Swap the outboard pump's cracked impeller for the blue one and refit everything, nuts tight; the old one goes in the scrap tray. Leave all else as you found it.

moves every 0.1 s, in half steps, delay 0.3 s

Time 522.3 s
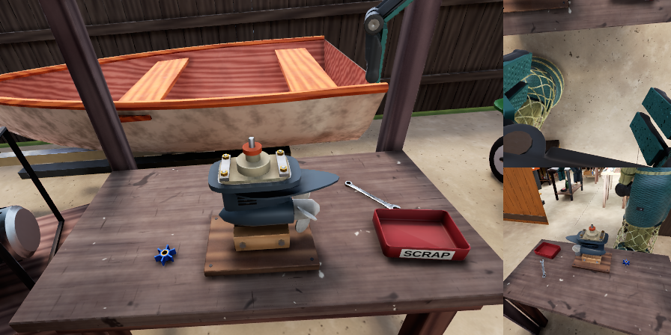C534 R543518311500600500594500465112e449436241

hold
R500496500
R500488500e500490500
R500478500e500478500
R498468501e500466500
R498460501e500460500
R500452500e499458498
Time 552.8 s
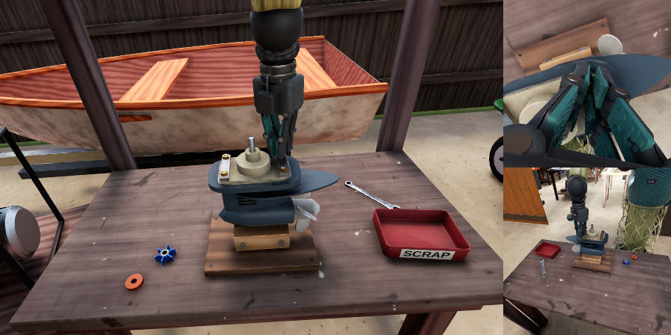C534 R510570372501600500588499453007e503415301

R498500501500388500500e587534472
R498500501498388501500
R498500501499390503500
R498500501501390502500
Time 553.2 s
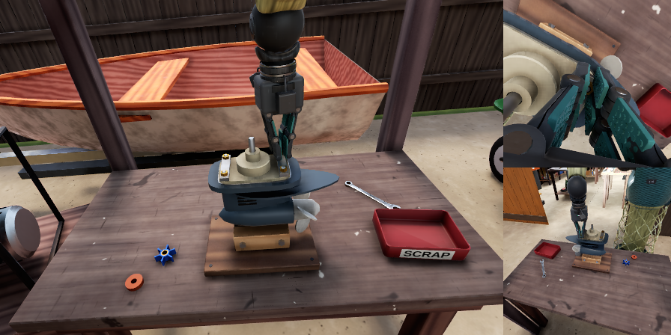C534 R510570372501600501594499534007e519419296

R498498501500390500500
R498498501500390500500
R498498501501390502500e563548477
R498498501501390502500
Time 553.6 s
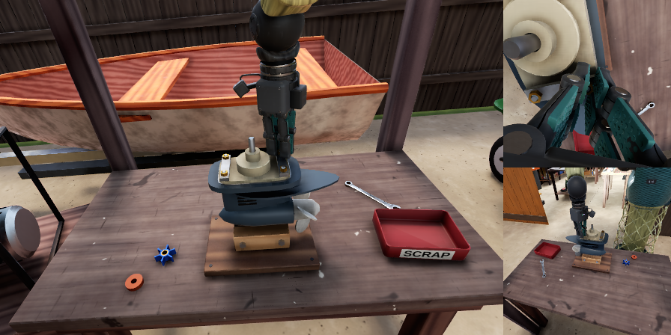C534 R510569372501600500537499593007e535427291

R498498501500390500500
R498498501500398500500e544542485
R498498501500436500500
hold
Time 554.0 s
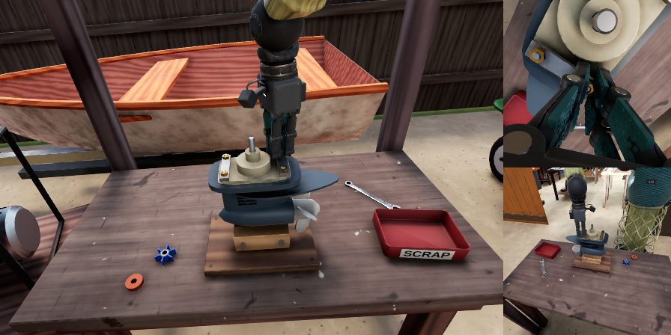C534 R510569372501600501456500590007e548436287

hold
R498498501501500502500
hold
hold
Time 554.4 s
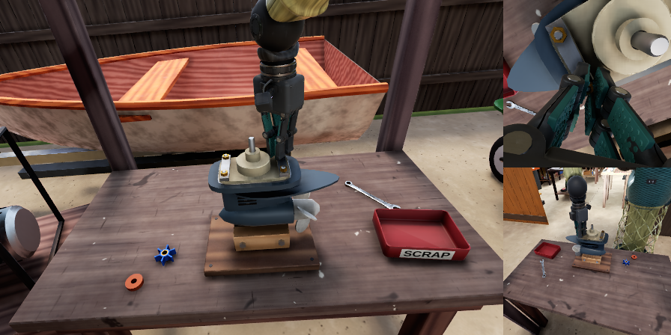C534 R510569372501600501425500567007e553442285

R500498500500502500511
hold
hold
hold
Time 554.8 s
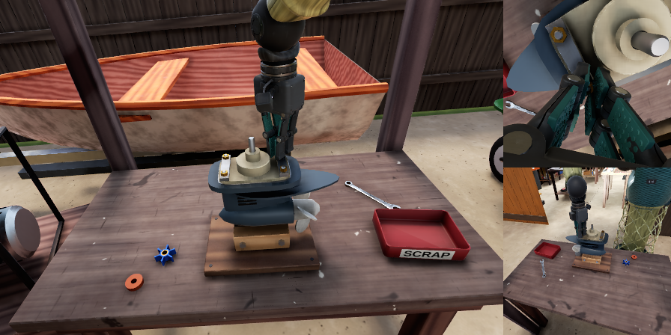C534 R510569372500600501425499566007e554442285

R497500499500508500500
R498496501500546500500
R500490500500588500500
R500488500498606501500e462460510
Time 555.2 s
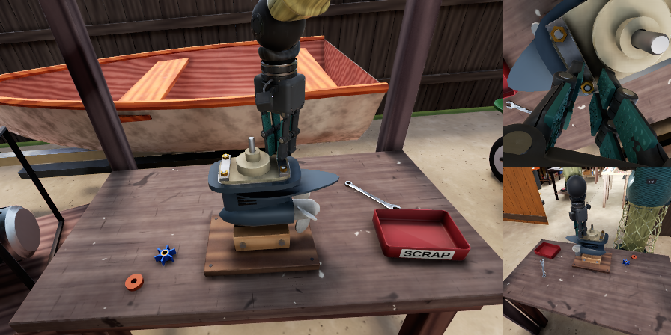C534 R510569372500600501426499567018e554442285

R500490500500610500500e458460512
R500496500500610500500
R500498500500610500500
R498498501500610500500
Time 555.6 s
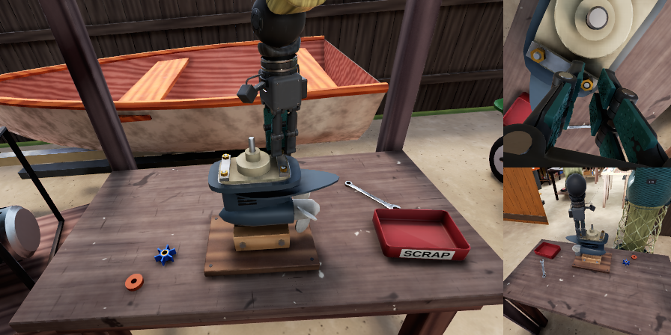C534 R510568372500600500481499598018e548435286

R498496501500610500500
R497498499500610500500e435466523
R500500500500612500500
R500500500500610500500
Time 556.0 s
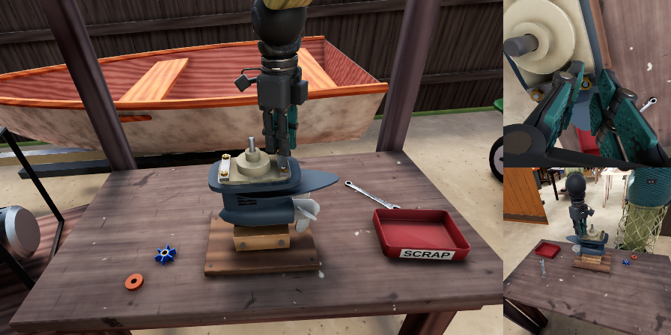C534 R510567373500600501560499580018e535426290

R498500501500610500500
R497500499500610500500
R500498500500610500500
R500498500500610500500
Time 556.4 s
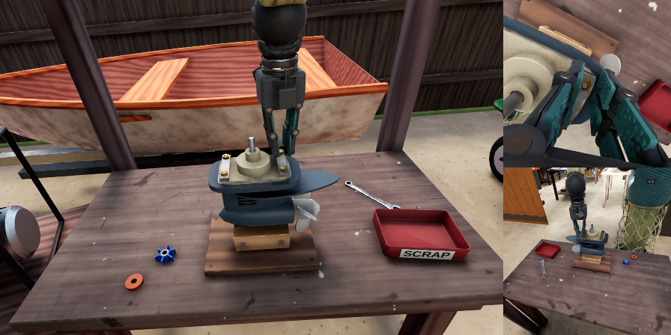C534 R510567373500600501600500509018e520418295

R500500500500610500500e432490522
R500500500500608500500
R500500500500608500500
R499500498500610500500
